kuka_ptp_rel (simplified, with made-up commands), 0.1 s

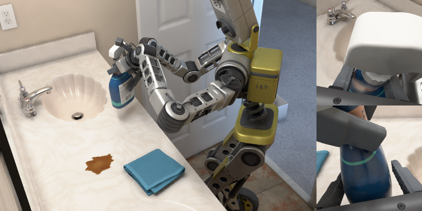R joints 51 -18 -31 88 41 -80 164, 478 203 160, 27 83 -50, 95 -31 0, 76. L joints 110 67 -84 121 -103 64 40, 497 213 240, 76 -28 -59, -34 -94 0, 44. Torso joints 396. Camera -131 1458 1063, 28 -76 -59, -95 -32 -4

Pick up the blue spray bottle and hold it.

R: PTP_REL {A1 0.04, A2 0.04, A3 0.07, A4 0.06, A5 0.04, A6 -0.14, A7 0.06}
R: GRIP(67.8)
L: GRIP(36.5)
